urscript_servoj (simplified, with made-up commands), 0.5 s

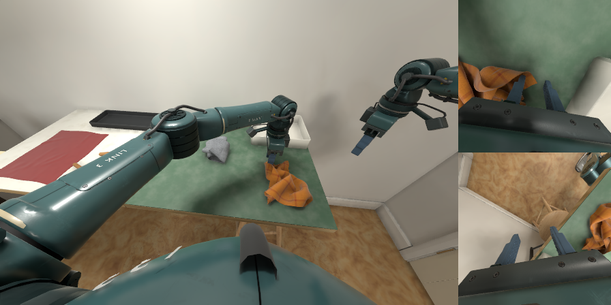R joints 115 52 -119 82 -73 83 -21, 518 -355 857, 0 1 -100, -71 70 1, 62. L joints 83 -11 -90 46 -95 86 -34, 526 -91 753, -1 -1 -100, 100 -1 -1, 38. Torso joints 244. Base. Camera 110 11 1176, 71 9 -70, 13 -99 0
right: servoj([2.0009, 0.9104, -2.0844, 1.4228, -1.2803, 1.4500, -0.3673])
right: rq_move(111)
left: servoj([1.4487, -0.1926, -1.5693, 0.7944, -1.6581, 1.5054, -0.5864])
left: rq_move(168)
set_torso([0.244])
set_base([0.000, 0.000, 0.0000])

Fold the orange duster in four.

right: servoj([1.9996, 0.9080, -2.0841, 1.4180, -1.2788, 1.4508, -0.3696])
left: servoj([1.4400, -0.1680, -1.5771, 0.8619, -1.6639, 1.5004, -0.5430])
left: rq_move(255)
set_base([0.000, 0.000, 0.0003])
